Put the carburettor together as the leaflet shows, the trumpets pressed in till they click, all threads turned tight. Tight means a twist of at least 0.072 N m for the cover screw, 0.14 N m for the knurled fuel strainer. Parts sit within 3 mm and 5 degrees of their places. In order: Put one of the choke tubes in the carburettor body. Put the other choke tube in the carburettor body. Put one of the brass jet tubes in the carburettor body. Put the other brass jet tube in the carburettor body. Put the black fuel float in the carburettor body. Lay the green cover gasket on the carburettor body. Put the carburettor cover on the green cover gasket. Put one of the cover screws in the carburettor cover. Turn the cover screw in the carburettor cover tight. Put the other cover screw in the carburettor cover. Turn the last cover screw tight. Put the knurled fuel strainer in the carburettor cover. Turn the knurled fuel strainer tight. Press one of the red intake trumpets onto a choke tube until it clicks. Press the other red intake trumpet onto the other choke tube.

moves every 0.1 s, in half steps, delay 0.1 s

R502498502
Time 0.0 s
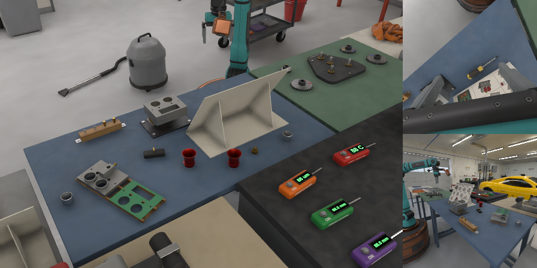C538 R515689659500600500599500513110

B501498500
B503493500
B505487500
B508480500
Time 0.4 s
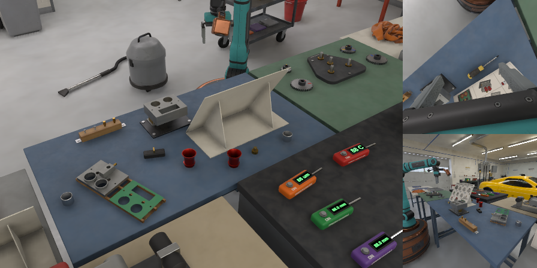C538 R513689657500600500599500513110

B511473501
B514466501
B517460501
B519455500
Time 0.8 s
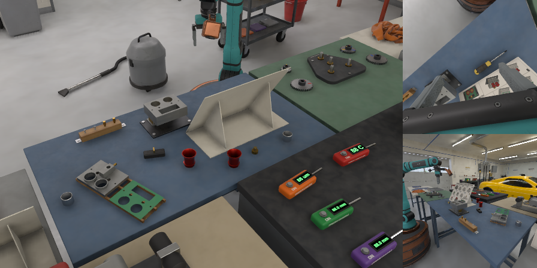C538 R500689650500600500599500513110

B521450500
B522446501
B524442501
B525438501
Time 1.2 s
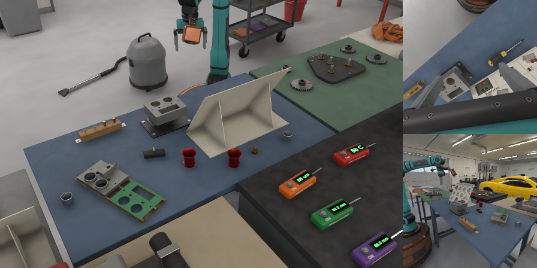C538 R479689637500600500599500514110

B527435501
B527434501
B528433501
B528432501
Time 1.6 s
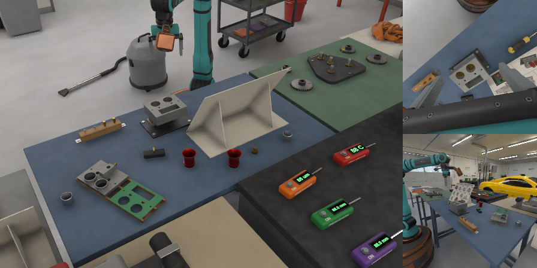C538 R453689622500600500599500514110

B528432501
B527434501
B527436501
B526438501
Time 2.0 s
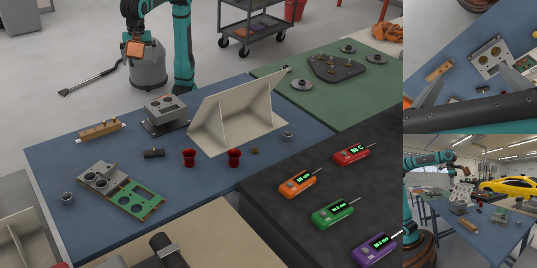C538 R426689606500600500599500514110

B525441501
B523444501
B521449501
B519454501
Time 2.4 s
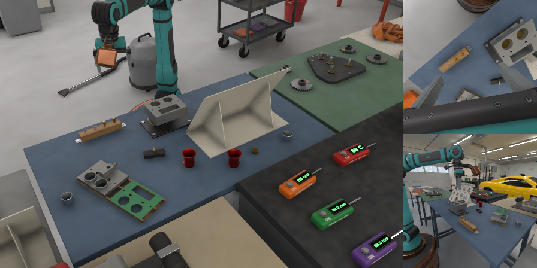C538 R404690592500600500599500514110

B517459500
B514465500
B512471501
B509478501
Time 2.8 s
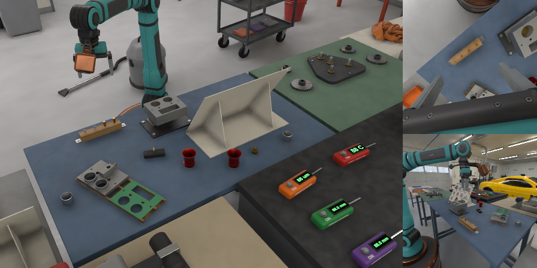C538 R390689584500600500599500515110

B506484500
B503491500
hold
hold
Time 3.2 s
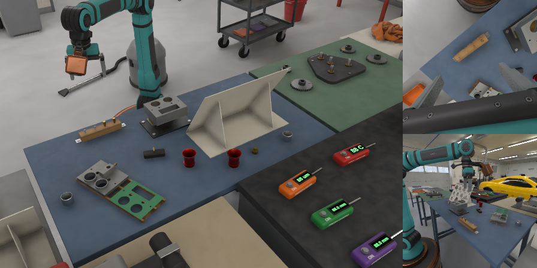C538 R386689581500600500599500515110

hold
hold
R498500475500490500500
R496504447500476500490
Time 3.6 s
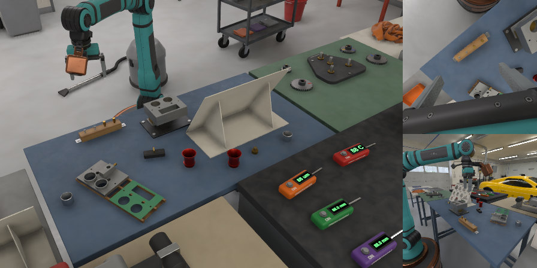C538 R386689581500600500599500516110

R493520406500454500500
R490536378500436500485
R488550362500422500500
R487558356500416500491
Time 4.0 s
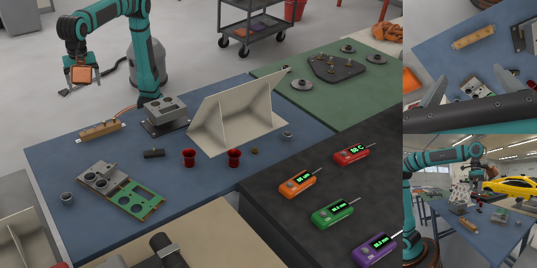C538 R385695562500600501588500547091

R487562355498414499500
R487564356498414499491
R487566358499414499500
R487566357500414500491
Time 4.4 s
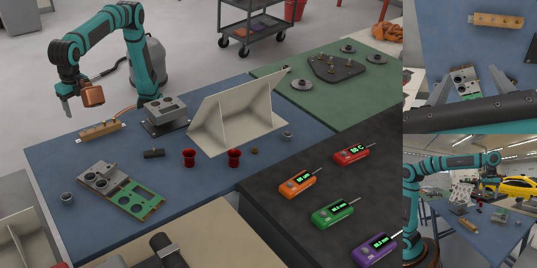C538 R382706537500600500554500584073

R489568357500412500500
R489570357498412501492
R490572358498412501500
R488574360498414500500
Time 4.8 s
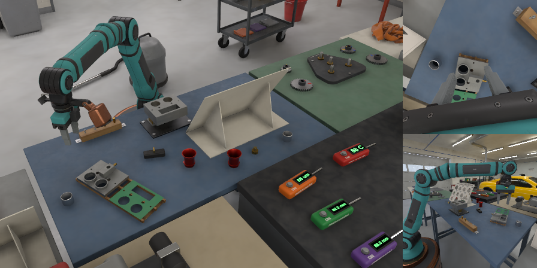C538 R380718513500600500505500600056

R489578362500416500500
R488580367500420500500
R491576384500434500500
R492568409498452499500
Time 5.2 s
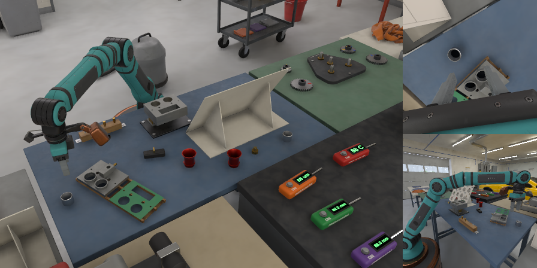C538 R378731490500600501459499591056

R496544446498472499500
R500522475
hold
hold
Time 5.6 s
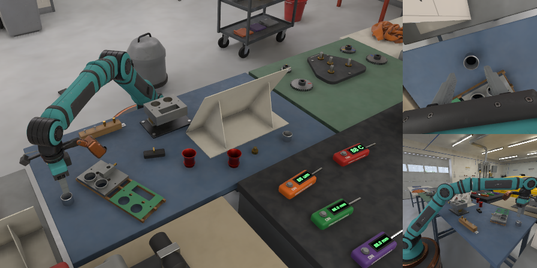C538 R377737482501600500448500586056

hold
hold
R501496503
hold
R501492505
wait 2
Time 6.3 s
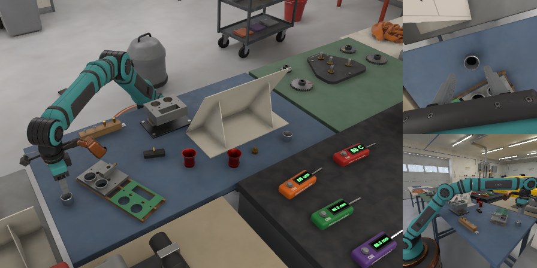C538 R377737482501600500448500586056

hold
hold
E501504
E507522
E516552
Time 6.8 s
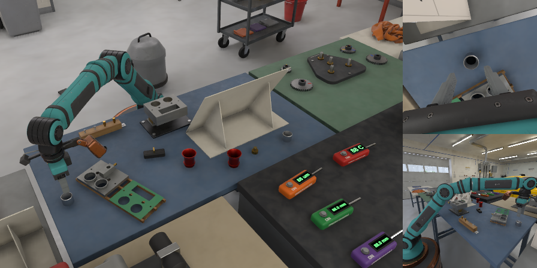C538 R377737483501600500448500586056

E526587
E535616
E540633
E541635
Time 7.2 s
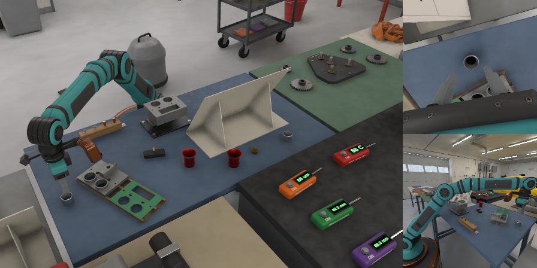C538 R377737483500600500448500586056

E536622
E528594
E517558
hold
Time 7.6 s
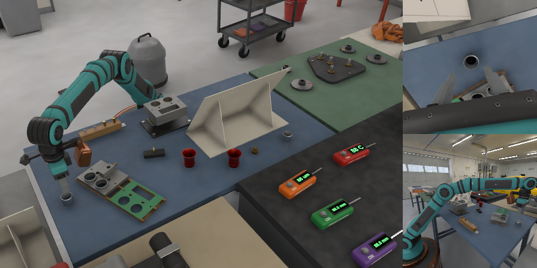C538 R377737483501600500448500586056

hold
hold
hold
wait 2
R501518503
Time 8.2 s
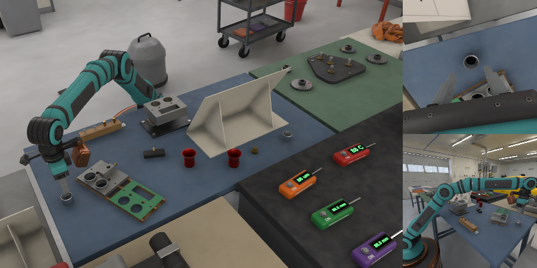C538 R377737483501600500448500586056

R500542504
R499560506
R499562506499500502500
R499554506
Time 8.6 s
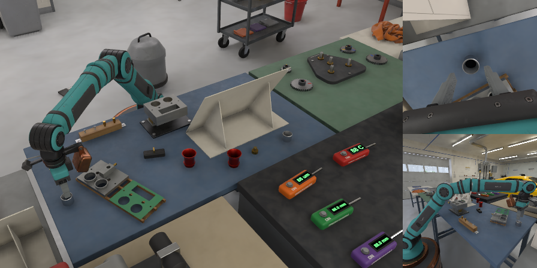C538 R377746483500600500448500586056

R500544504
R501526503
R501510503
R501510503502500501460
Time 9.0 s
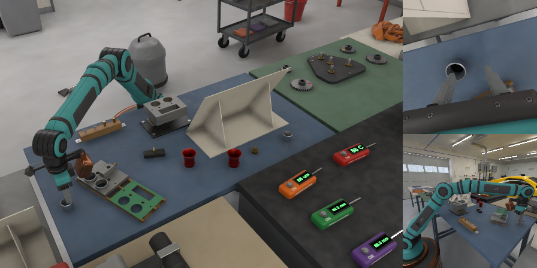C538 R377750483500600499448501586056

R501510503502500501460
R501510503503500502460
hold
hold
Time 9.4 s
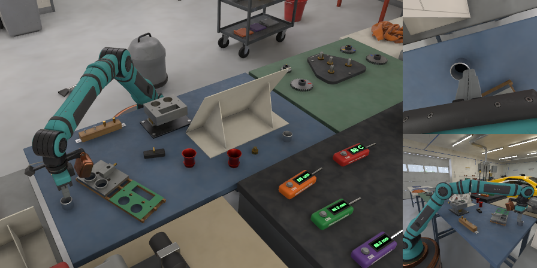C538 R376750483500600499448500586000

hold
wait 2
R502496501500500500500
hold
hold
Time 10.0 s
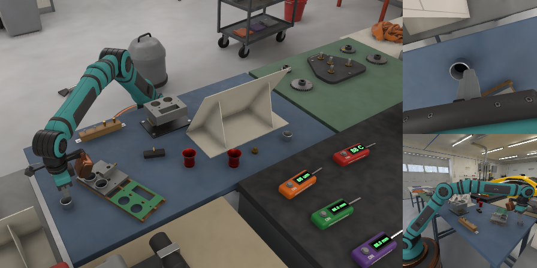C538 R376750483500600500448500586000

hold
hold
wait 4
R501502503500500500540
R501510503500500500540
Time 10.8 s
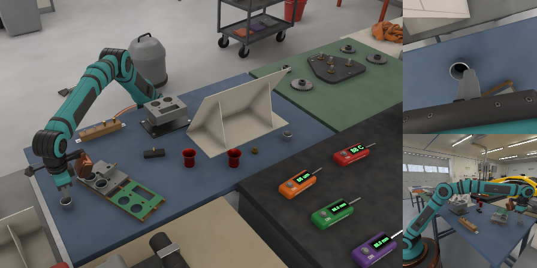C538 R377750483500600500448500586002

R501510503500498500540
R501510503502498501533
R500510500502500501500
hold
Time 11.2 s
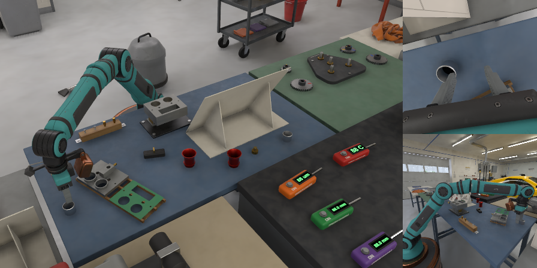C538 R376750483500600499448501585056

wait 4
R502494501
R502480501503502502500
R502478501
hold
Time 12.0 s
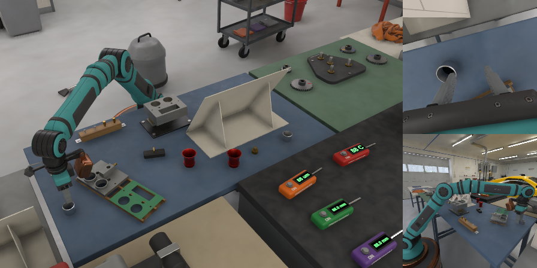C538 R376749483500600501448500586056

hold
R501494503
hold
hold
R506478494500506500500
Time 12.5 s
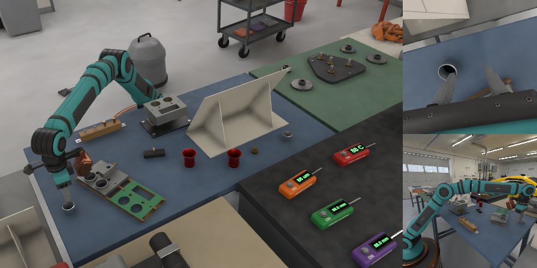C538 R376748483500600501449499586056

R511462481500512500500
R518460462500518500500
R523474446497520501500
R523500449497520501500
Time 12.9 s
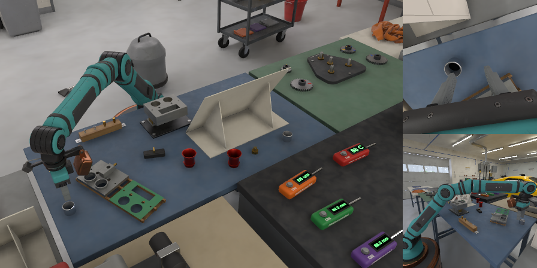C538 R378743479500600501455499589056

R518520462498518499500
R511522481
hold
R503500499
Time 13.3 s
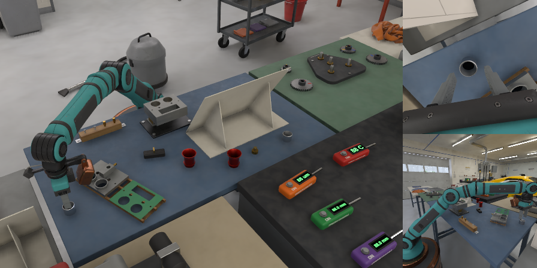C538 R381746473500600500463500593056

hold
hold
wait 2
R501510503499502502500
R501524503
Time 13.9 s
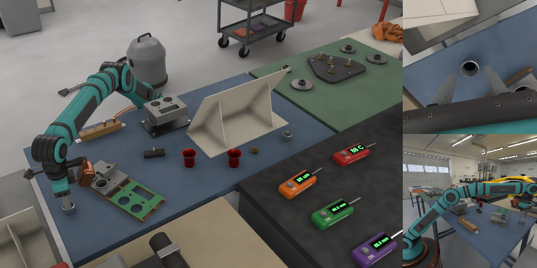C538 R381746472500600500463500593056

R501532503
R501528503
R501516503
R503506503
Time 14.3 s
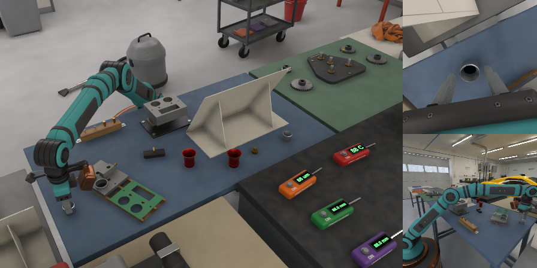C538 R381751472500600500464500593056

hold
hold
hold
R501496503500500500460
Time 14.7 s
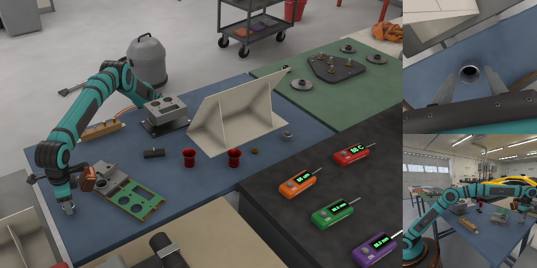C538 R381752472500600500464500593056

R501496503500500500460
R501496503500500500460
R501498503500500500461
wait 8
R509470516
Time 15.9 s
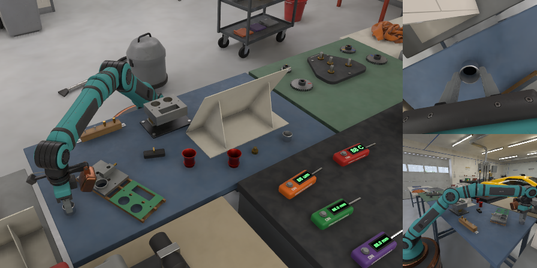C538 R381752473500600500464500593038

R519442535
R537418572498502499500
R551416603498504499500
R563426627500506500500
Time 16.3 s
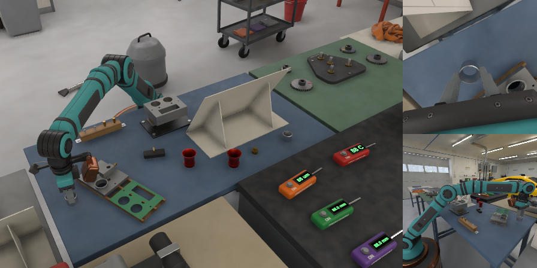C538 R385742482500600500465500594038

R569438636500506500500
R572448641502506501500
R571456643500506500500
R573460645500506500500
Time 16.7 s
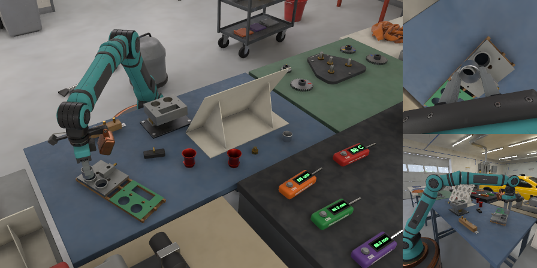C538 R397733505499600499469500595038

R574464647500506500500
R572466647
R574468647503506499500
R572470647502506499500
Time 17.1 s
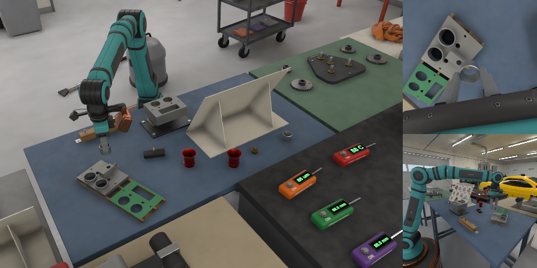C538 R409727529499600499471501596038

R573474647502506499500
R574476648500506500500
R573478647500506500500
R574480648500506500500
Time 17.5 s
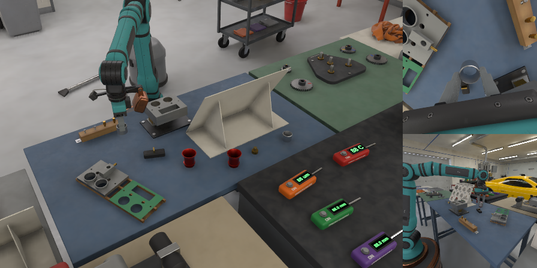C538 R421724554499600499475500597038

R574482647500506498500
R573484648500506498500
R572486647502506499500
R571490648
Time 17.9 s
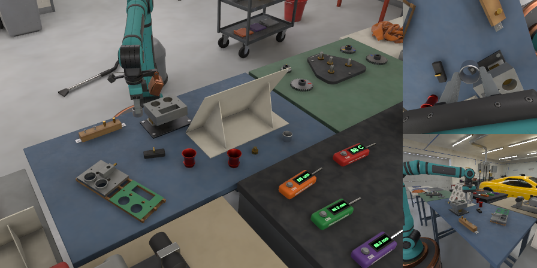C538 R434721579499600499479501598038

R569496642502504498500
R558508621
R544516591500502498500
R526516552
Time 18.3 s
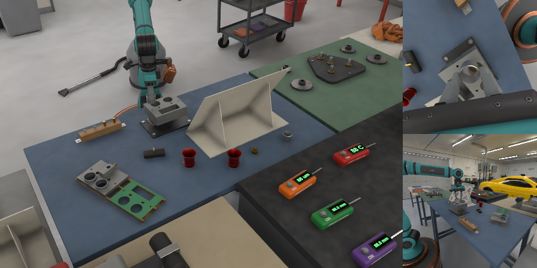C538 R444722600499600500480500598038

hold
hold
hold
hold
hold
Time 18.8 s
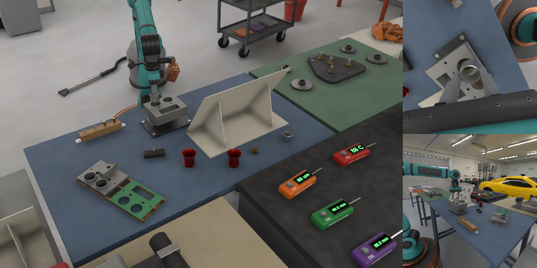C538 R446724602500600500481500598038

hold
R500500498
R501504496
R501506494
R502508492
R502508492
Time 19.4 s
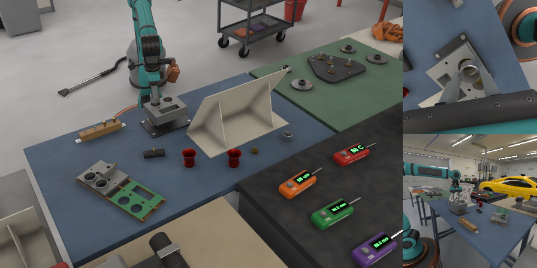C538 R446725601500600500481500598038

R502508492
R501508496
R500510498
R500510500
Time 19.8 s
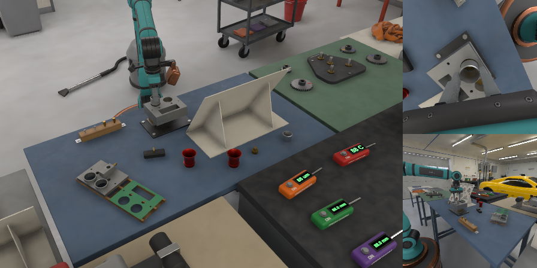C538 R446727600500600500481500598038

R500512502
R500512502
R500512502
R500510502
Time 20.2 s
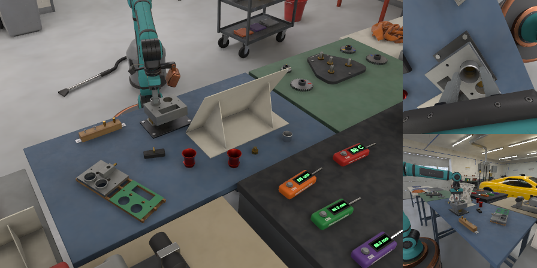C538 R446729600500600500481500598038

R500510502
R500512502
R500512502
R500512502
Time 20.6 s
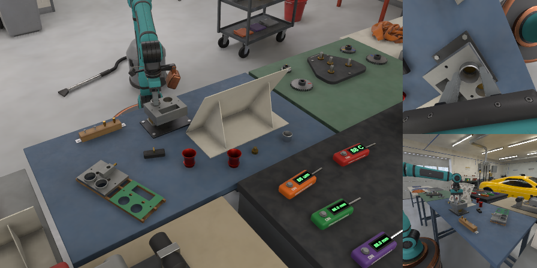C538 R446731600500600500481500598038

R500510502
R500506502
hold
hold
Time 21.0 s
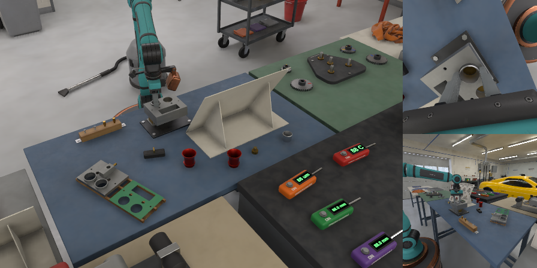C538 R446733600500600500481500598038

hold
hold
R500498502500500500510
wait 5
R494478499
